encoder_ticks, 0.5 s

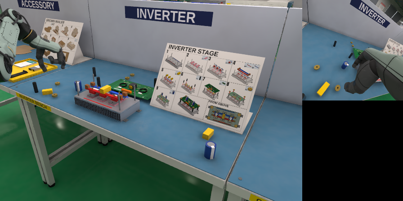R joints -49 19 90 -35 -93 74, 540 361 156, 6 10 -99, 87 -49 1, 40, tips 19 16 149, 19 96 150, 8 53 89, -13 48 80. Torso joints 763. Base. Camera -74 -586 517, 74 48 -46, 54 -84 0
1488,2266,3069,1647,986,2888,40,19,16,149,19,96,150,8,53,89,-13,48,80,763,0,0,2048

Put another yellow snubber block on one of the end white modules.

1412,2337,2798,1616,1098,3171,40,19,15,149,19,96,150,8,53,89,-13,48,79,763,0,0,2048
